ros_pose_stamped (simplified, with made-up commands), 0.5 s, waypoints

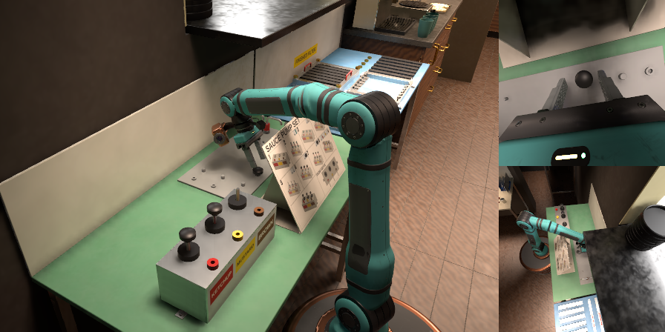R 568 -229 871, -44 0 -90, -1 100 0, 58. Base. Camera -27 892 1666, 41 -73 -54, -86 -51 3
pose: {position: {x: 0.5677, y: -0.2285, z: 0.8713}, orientation: {x: 0.005, y: -0.974, z: 0.001, w: 0.226}}
gripper: {position: 0.0583}
base: {forward: 0.0000, left: 0.0000, turn_left: 0.000}

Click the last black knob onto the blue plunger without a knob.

pose: {position: {x: 0.5671, y: -0.2273, z: 0.8329}, orientation: {x: 0.005, y: -0.974, z: 0.001, w: 0.226}}
base: {forward: 0.0000, left: 0.0002, turn_left: 0.000}
